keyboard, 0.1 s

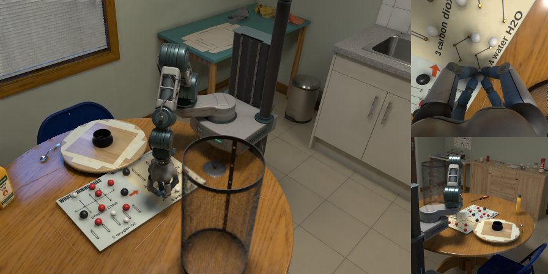R -114 1069 1044, 0 100 0, 42 0 -91, 15, tips 0 -17 156, 17 0 157, 0 17 157, -17 0 157. Base. Camera 1135, 3 60 80, 100 -5 0

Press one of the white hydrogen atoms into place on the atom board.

> x15
